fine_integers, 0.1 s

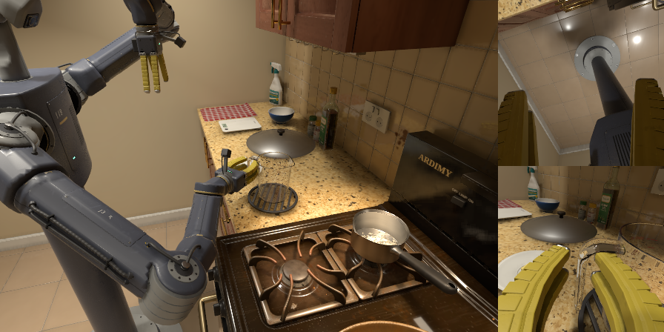R 628 -18 113, 73 68 -6, 68 -73 1, 28. L 354 91 385, 0 0 -100, -19 -98 0, 110. Camera 392 -870 623, 23 83 -50, 96 -27 -2
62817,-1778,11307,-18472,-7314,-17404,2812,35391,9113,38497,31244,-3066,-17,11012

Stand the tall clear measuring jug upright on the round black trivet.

61641,-2804,10707,-18655,-7317,-17212,2723,35385,9103,38500,31245,-3067,-16,11015
